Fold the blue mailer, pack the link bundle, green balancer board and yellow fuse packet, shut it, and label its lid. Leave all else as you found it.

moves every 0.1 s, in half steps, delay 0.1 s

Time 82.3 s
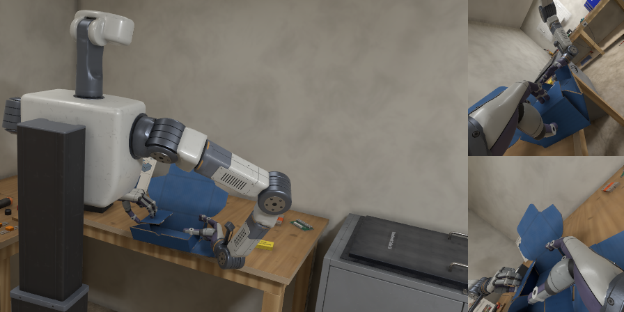C515 R482675653408496540540493591096t517488623i524604625m510605625r490541566l479539560e540613579 L434678668555583508418552522052t515487624i524421625m506420625r490460566l478461560e326599673

R501500502m494500500
R501490502m493500500
R503486512497494502500t497500500m493500499
R506488526498486501500t499500500m494500499
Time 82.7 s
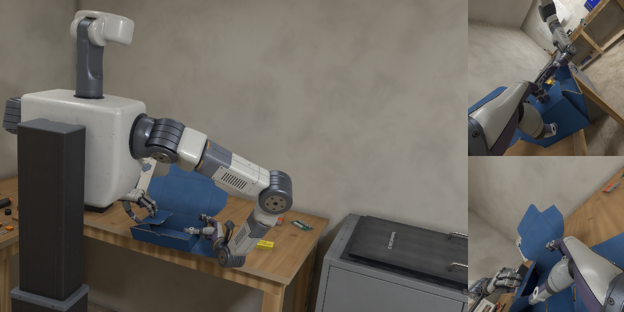C515 R482673653408496539539494592096t514488623i524604625m506605625r490541566l479539560e541612578 L435679668555583508418552522052t515487624i524421625m506420625r490460566l478461560e326599673

R508498533498482501500t501500500 Li500502501
R506506529498484501500
R503514517498490501500m498501500
R502522508m499502500
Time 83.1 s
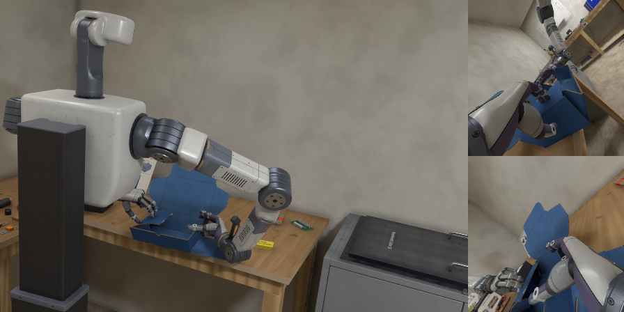C515 R483673658405496530530493595096t515488623i524604625m505605625r490541566l479539560e540612584 L434678668555583508418552522052t515487624i524420626m506420625r490460566l478461560e326599673

R500522500
hold
Rt497500500
R502514499m494501501
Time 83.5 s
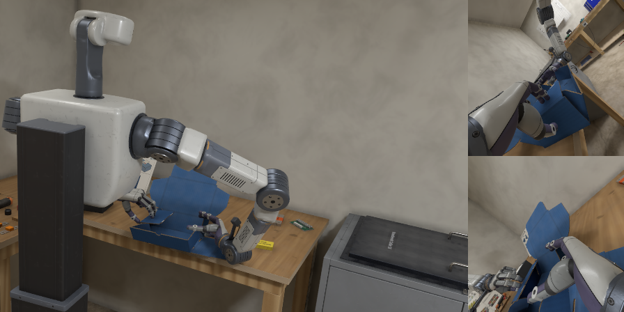C515 R482674659404496529529492595096t518489623i524604625m509606625r490541566l479539560e539613584 L434678668555583508418552522052t515487624i524420626m506420625r490460566l478461560e326599673

Rt495499500m493500501 Li500502499
hold
Rt494500500m492499500
Rm491499500 Li500502500
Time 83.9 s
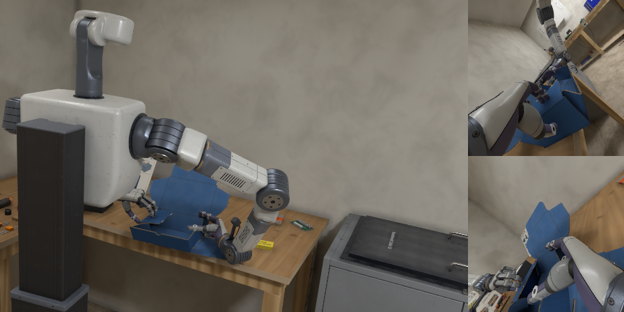C515 R483674659404496529529492595096t517489623i524604625m509607626r490541566l479539560e539613584 L434678668555583508418552522052t515487624i524420625m506420625r490460566l478461560e326599673

Rt494499500 L499504503500498496500t500505500i500496500m500495500
Rt494498499m491499500 L493502504496494481500i500495500
Rt494498499 L490500506491490466500i500495500
Rt494499499m491499500 L488498507489488458500t500502500i500496500
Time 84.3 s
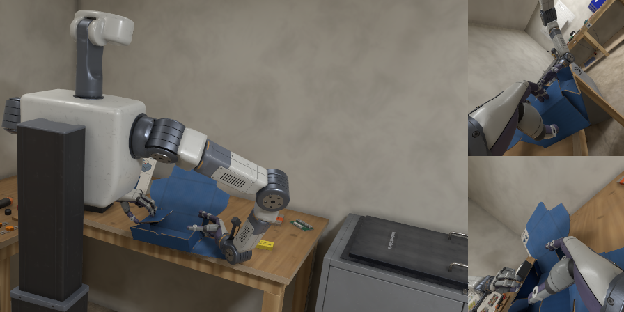C515 R482674659404496529529492595096t516488623i524604625m508606625r490541566l479539560e539613584 L433678668563577508423561518061t515491624i523415625m506415625r490460566l478461560e323603671

Rt494499499m491499500 L486496508490486455500e487548478
Rt494499499 L487496505490486455500
Rt497500500i499500500m495499500 L489498504491488457500
Rt497501500m495498500 L490498503492490463500
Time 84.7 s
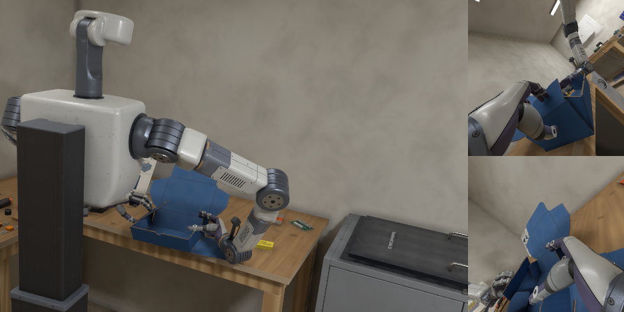C515 R482674659404496529529492595096t515489623i524604625m508606625r490541566l479539560e539613584 L431676669583556510444582507063t515492624i523413625m506415625r490460566l478461560e321612667

Rt499501500i500499500m497500500 L493498504493492472500
R502514496496500500500t499507502i500496501m498496500r500500499l500500499 L498500504495494484500i500501500
Rt499511503i500494502m497493501r500500497l500500497e497502506 Li500501501
R501512495498500501500t498513503i500495501m497492501
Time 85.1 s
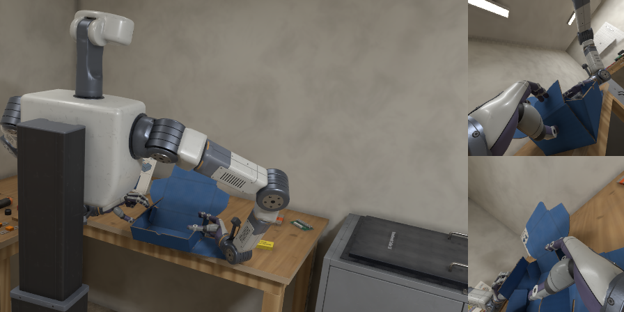C515 R483675659404497529529492595089t517496626i523597627m510603625r490541565l479539558e539613585 L430675669589544512455589503063t515492624i523413625m506415625r490460566l478461560e322617665

R501510497r500500497l501500497
R499510498498500501500t498506501r500500497l501501498 Li501501500
Ri500499500m496497500l501501498
R502508499498500501500t499502500r499500497l500500498
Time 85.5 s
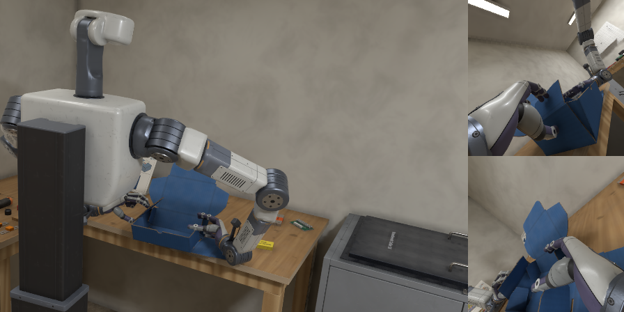C515 R483675658404497529529490595075t516506627i523594627m510598626r491541561l479540555e538613585 L430675669589544512455589503063t515492624i524414626m506415625r490460566l478461560e322617664

Rl500500498 Li500502499
R502506499498500501500t499501500i500499500r500500497l500500498
Rt499501499m496498500r500501497l500501498
R501506497500500500500 Li500501500
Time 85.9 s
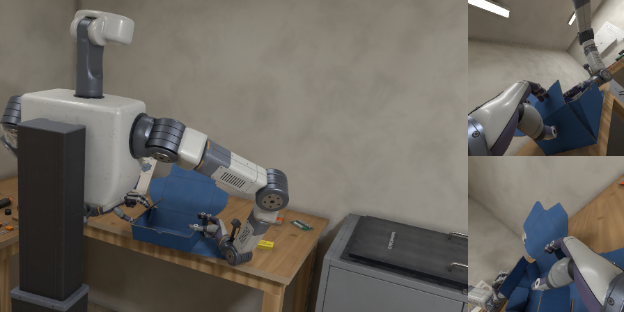C515 R483675658404496529529489595071t517509627i523593627m510596626r490541558l479540552e538613585 L430675669589545512455589503062t515492624i524415625m506415625r490460566l478461560e322617664

Ri500499499l500501499
Rt498500499i500498499m497497500r500501499l500501499
Rt498500499i500498499 Li500501501
R499508498500500500500t498501499i500497500m497496500r500501499
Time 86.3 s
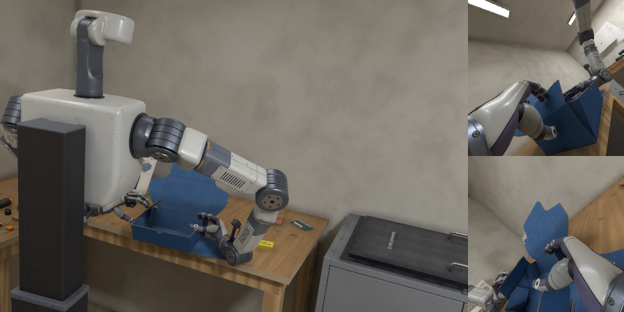C515 R483675658404496529529488595066t517512627i523591626m509594626r490542557l478542551e538613585 L430675669589545512455589503062t515492624i524415625m506415625r490460566l478461560e322617664

Rt498501499i500496500m497495500r499501499
R500510496t498502499i500495500m497494500
Rt497504498i500494499m498493499
R500512496t497507498i500492499m498491499 Li499500500
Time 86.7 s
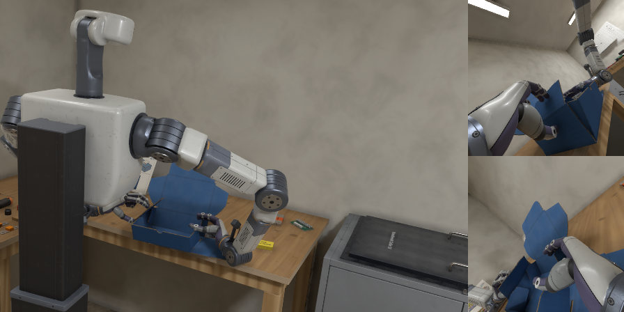C515 R483675658404496528529487595056t519517625i523586626m508589626r490542556l478542551e538614586 L430675669589545512455589503062t515492624i524415626m506415625r490460566l478461560e322617664

Rt497507498i500491499m498490499
R501512497t497507498i500491499m498490499
Rt497506499i500491499m498491499
R501512497t497506499i500493499m498493499 Li500500499
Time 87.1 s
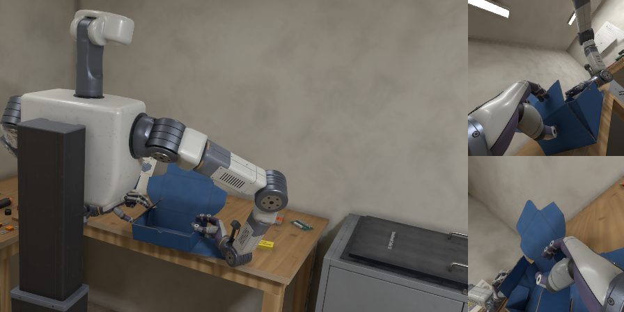C515 R483676658404496528529487595031t518528623i523573625m508575624r489542556l478542551e538614586 L430675669589545512455589503062t515492624i523415626m506415625r490460566l478461560e322617664

R501512497500502500500t498505500i500494500m498494500
Rt498504500i500495500m498495500
R501510497t498504500i500495500m498496500 Li501500500
R502510499t498504499i500495499m499496500
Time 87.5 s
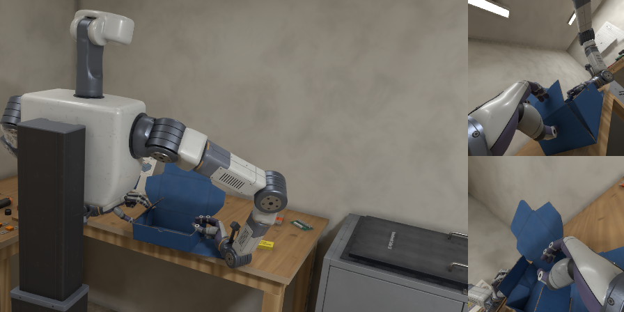C515 R483676658404496529529486595017t518535622i523566624m507567623r489542556l478542551e537615586 L430675669589545512455589503062t515492624i523415625m506415625r490460566l478461560e322617664

R502512499t498504499i500495499m499496500
R502512499t498503499i500496500m499497500
R500512500t499503500i500497500m499498500
R500512500i500497500m499499500
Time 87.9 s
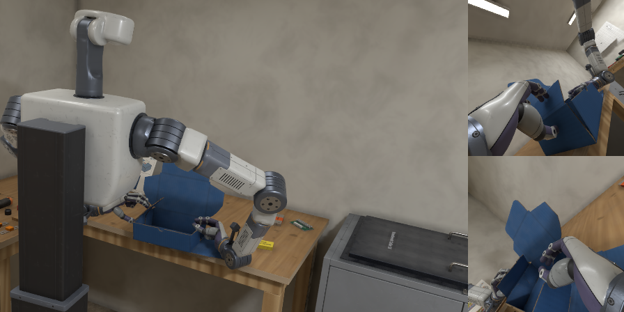C515 R483677658404496529529486595007t518540621i523561624m507561623r489542556l478542551e537615586 L430675669589545512455589503062t515492624i524414625m506415625r490460566l478461560e322617664

R502512499t498502500i500497500m499499501
R503512501t498502500i500496500m499499501
R503512501t498502500m499499501
Rt498502499i499497499m499499500 Li500500501
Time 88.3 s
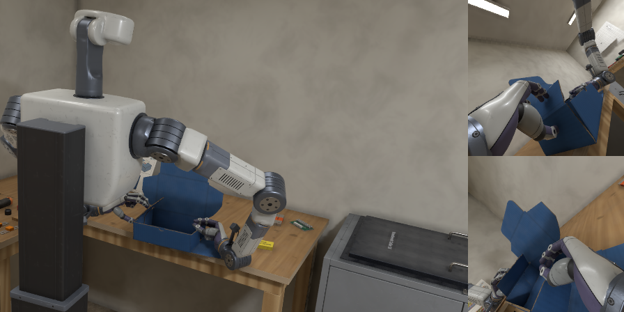C515 R482678657404496529529486595000t518544621i523557624m507557623r489542556l478542551e537616586 L430675669589545512455589503062t515492624i524414625m506415625r490460566l478461560e322617664

R503510501t499502499i499497499m499499500
Rt498501501m500501501
Rt499500501i500498500
Rt499499501i500499500
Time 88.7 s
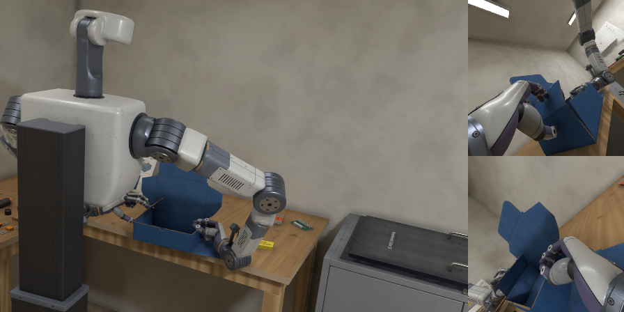C515 R482678657404496529529487595000t517545622i523556624m507554623r489542556l478542551e537616586 L430675669589545512455589503063t515492624i524414626m506415625r490460566l478461560e322617664

Rt498497501i500500501
Rt498495501i500501500m499503501r500500501l500500501
Rt498494502m499503502r500500502l501499502 L502502503i500500499
Rt498494502i501501500r500499503l501499503
Rt498494502m500504502r500499503l501499503
Ri500501501r500499503l500499503 Li500501500
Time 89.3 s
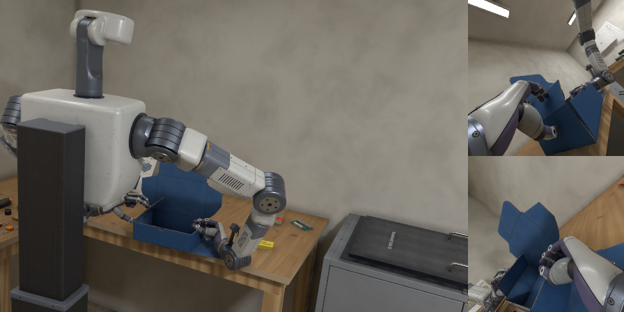C515 R482678657404496529529487595000t518541623i523557624m506555624r490542559l479541553e537616586 L430676669589545512455589503063t515492624i524414625m506415625r490460566l478461560e322617665

Rt498495501r500499503l500499503
Ri500501500r500499503 Lt500499500i500502500m500501500
Rt497495501l501499502 L504502502500502512500
Rr500500502 L510504501500508528500t500497500i500504500m500502500
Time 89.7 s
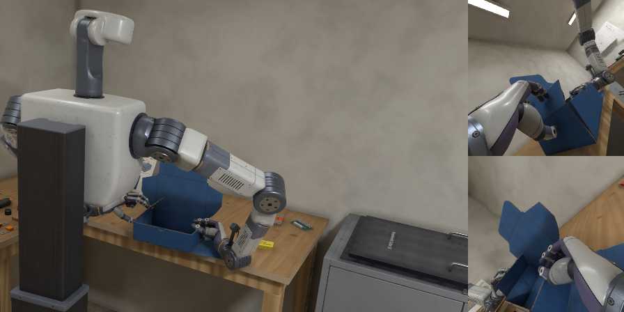C515 R482678658404496529529487595002t518540623i523558625m507555624r490540563l478540557e537616586 L430676669589545512454589503062t515492624i524414625m506415625r490460566l478461560e322616665

Rm500504501 L513504502501510537500t500495500i500503500
Rl500500501 L513506499500512539500t500490500i499506501m500504500r500500498l501500498e506446526
Rr500500501 L513506499498512540500t501484499i499509500m500508499r500500497l501500497e512446528
L516506500499512542500t501483498i499511500m500509499e518448527
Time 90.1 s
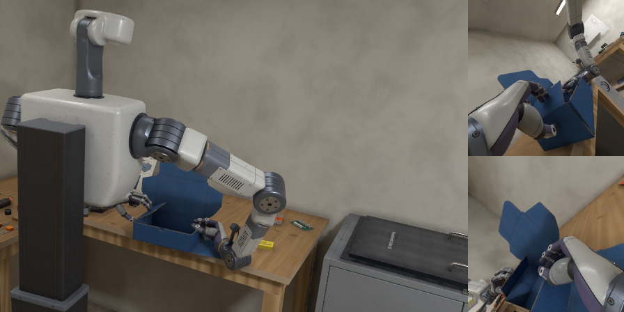C515 R482678658404496529529487595003t518540623i524559625m507555624r490540564l479539558e537616586 L432677669578562507437578506055t515486624i524416625m506417625r490460566l479461559e322609668

L516508500501510541500t500505500i501502499m500500501r500500499l501500500e520456523
L518506499504508539500t500506501i501502500m500499501r500500502l500500502e524460521
L518508499508504537500t500507501i501501500m500498501e513482511
L517510497511502535500t500502500r500500502e485528486
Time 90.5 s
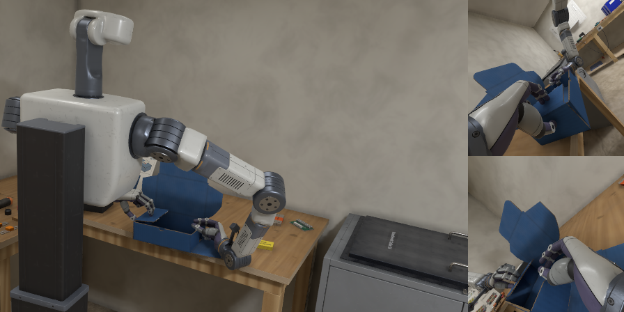C515 R482678658404496529529487595003t518540623i524559625m507556624r490540565l478539558e537616586 L434679668556583504417555512048t515484625i524421625m506422625r490460565l479461558e326599673

L511510496512500532500t500495499i500502500m500501500
R502510499497500499500 L503510498514500529500t501490499i500503500m500504499r500499499l500500499
L498510504515498526500r500499498
R502510499 L500512507517498525500i500504499l500500498
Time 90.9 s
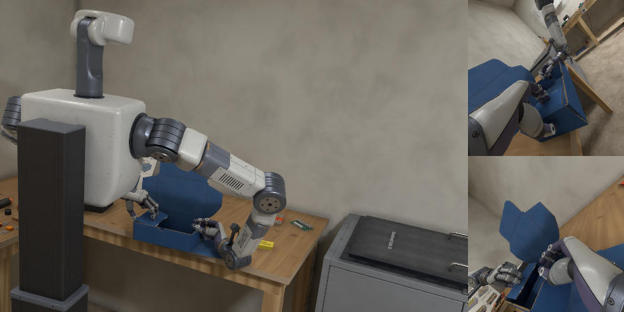C515 R482678658404496529529487595003t518540623i524559625m507556624r490540565l478539558e537616586 L435680667539591510409538516047t514484624i524422625m506422625r490460566l479461559e320611666

L502512508516498523500i499506499m500504499r500500498
L502512508515500521500t501495500m500504500
L501512509512502521500m500504500
L501510506512504521500t500496499i500504500
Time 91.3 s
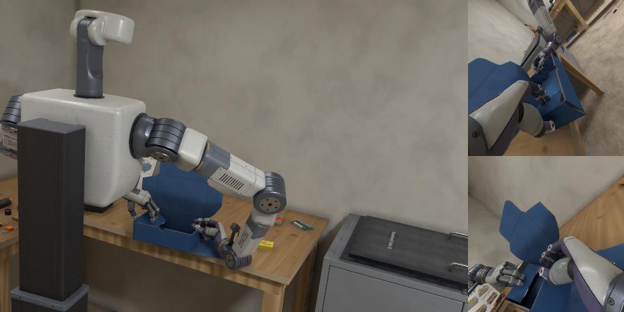C515 R482678658404496528529487595003t518540623i524559625m507556624r490540565l478539558e537616586 L434682669523595521404519519037t516478624i524425625m506426624r490459563l478461557e322620663

L500510504510506522500t499496499i500505500m500504500
L499512503511506523500
L498512501510506524500t499497500i500504500m500503500
L498510501506504518500t500496500
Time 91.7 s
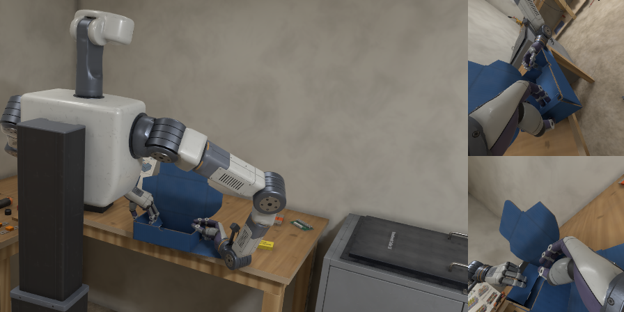C515 R482678658404496528529487595003t518539624i524559625m507556624r490540565l478539558e537616586 L434683669511596527403505523031t515474623i524428625m506429625r490459563l478461557e326619665

L500506500502502508500m500502500
Lt501496500i500503500m500502500
L501502502i500503500m500503500
Lt500496499i500504499
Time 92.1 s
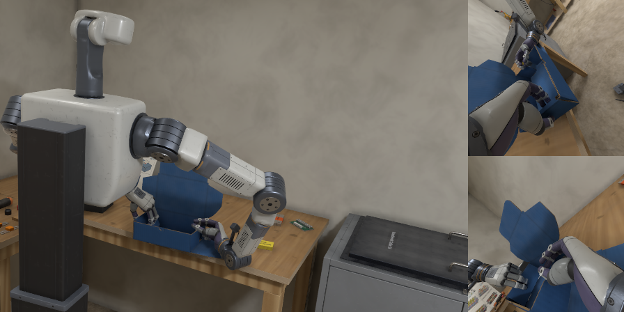C515 R482678658404496528529487595003t518540623i524559625m507556624r490540565l478539558e537616586 L433684669505595530403497525026t515471624i524430625m506431625r490459563l478461557e328619666

Lt500494498i500505499m500504499l501499499
Lt501493498i500505499m500504499r500500499
Lt501492498i499505499
Lt501491498i499505499m500504499r500499498l500500499
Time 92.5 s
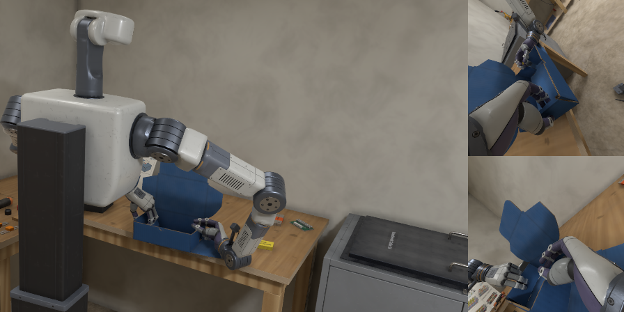C515 R482678658404496528529487595003t518540623i524559625m507556624r490540565l478539558e537616586 L433685669505595530403497525022t515470623i524432625m507434625r490459562l479460556e328619666

Lt501490497i499506499
Lt501489497m499505498r500499498l500500498
Lt501488497i500506499m499505498r500499498l500499498
Lt501487497i500506499r500499498
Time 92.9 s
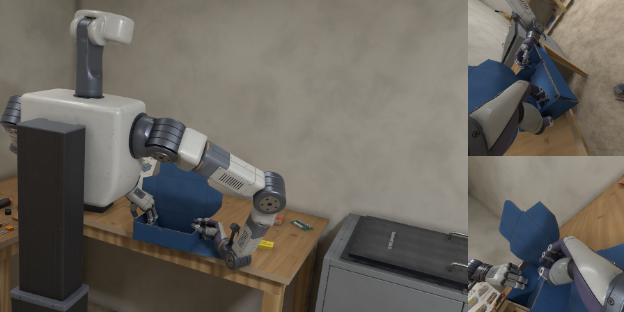C515 R482678658404496528529487595003t518540623i524559625m507556624r490540565l478539558e537616586 L433685669505595530403497525019t515468623i523435625m506436624r490458560l478460555e328619666

Lm500504499r500499497l500499498
L504500500t501489497
Lt501493498i499502499m500501500r500499498l500499498
Lt500496499i499500500m500499501
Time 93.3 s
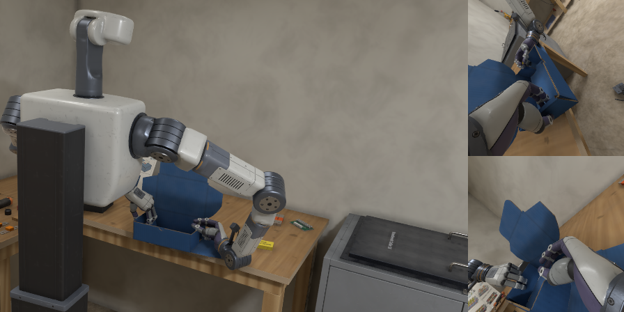C515 R482678658404496528529487595003t518540623i524559625m507556624r490540565l478539558e537616586 L433685670505595530403497525016t515467623i524437625m506437624r490457557l478459552e328619666

R503498498 Lt500499500i500499500m500498501l501500500
R503472498t497494501i500502501m500504502r500500501l501500501 Lt500499500i500499501r500501501l501501501
R502452499501500495500t498493500i500503500m500505501 Lt500499500m500499500r500502503l501501503
R496446500509500483500t499495500i500503500m499504500r500500501 Lt500499500m500499500r500502504l500501503
